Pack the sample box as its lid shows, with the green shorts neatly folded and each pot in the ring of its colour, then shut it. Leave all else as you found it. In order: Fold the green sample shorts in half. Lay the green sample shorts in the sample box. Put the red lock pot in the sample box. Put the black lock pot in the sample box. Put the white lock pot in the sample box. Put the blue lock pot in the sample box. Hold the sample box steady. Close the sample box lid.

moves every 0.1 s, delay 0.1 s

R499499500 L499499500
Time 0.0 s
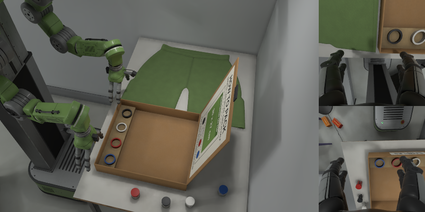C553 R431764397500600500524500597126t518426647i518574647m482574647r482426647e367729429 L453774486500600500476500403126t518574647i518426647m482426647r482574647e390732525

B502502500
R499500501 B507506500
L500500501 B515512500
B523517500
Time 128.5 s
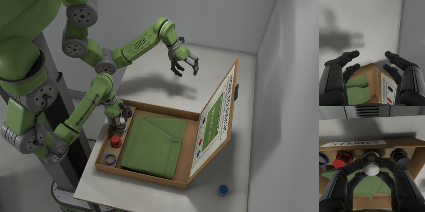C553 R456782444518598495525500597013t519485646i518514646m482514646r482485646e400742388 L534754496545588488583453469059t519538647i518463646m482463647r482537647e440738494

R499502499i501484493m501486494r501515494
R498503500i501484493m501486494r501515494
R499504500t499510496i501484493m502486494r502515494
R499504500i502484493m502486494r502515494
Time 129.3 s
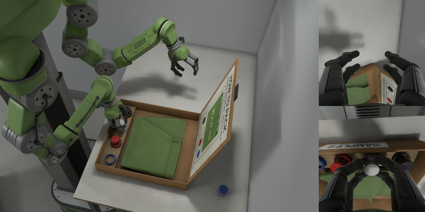C553 R456786444518598495525500597013t518485646i518514646m482514646r482485646e399743387 L534754496545588488583453469059t519538647i518463646m482463647r482537647e440738494

R499504499i502484493m502486494r502515494
R499503500i502484493m502486494r502515494
Ri502484493m502486494r502515494
Ri502484493m502486494r502515494
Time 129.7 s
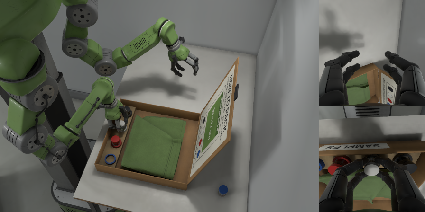C553 R456788444518598495525500597012t518485646i518514646m482514646r482485646e399743387 L534754496545588488583453469059t519538647i518463646m482463647r482537647e440738494

Ri502484493m502486494r502515494
Ri502484493m502486494r502515494
Rt499508497i501488495m501489496r501511496
Rt500503499i500496499m500496499r500504499
Rt500499500i500501500m500501500r500499500
Rt500499500i500501500m500501500r500499500
Rt500498500i500502500m500501500r500498500
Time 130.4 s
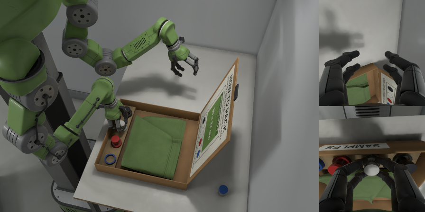C553 R456788444518598495525500597014t519485646i518515646m482515646r482484646e399743387 L534754496545588488583453469059t519538647i518463646m482463647r482537647e440738494

Rt500498500i500502500m500502500r500498500
Rt500494500i500506500m500506500r500495500
Rt500493500i500507500m500507500r500494500
Rt500496500i500505500r500496500
R500498500
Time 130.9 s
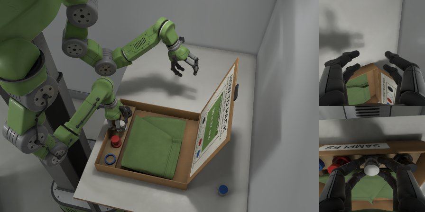C553 R456788444518598495525500597028t519477646i518522646m482522646r482478646e399743387 L534754496545588488583453469059t519538647i518463646m482463647r482537647e440738494

R499494500m500501500
R498490499
R499487499
R499487500
